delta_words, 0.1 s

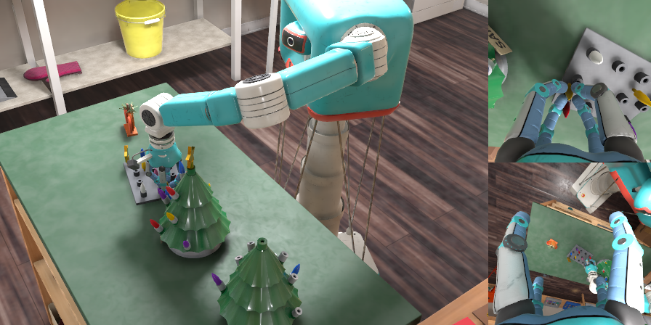R -86 481 1504, 0 100 0, 17 0 -98, 126, tips 0 -73 123, 72 0 123, 0 72 123, -72 0 123. L -183 931 1099, 0 100 0, -100 0 2, 13, tips 0 12 123, 13 0 123, 0 -14 123, -14 0 123. Base. Camera 970, 1 62 79, 100 -1 0

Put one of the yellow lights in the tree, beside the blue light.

R right 0 L down 2 tipaway 0 close 9t500495500i495500500m500505500r504500500 B500500500
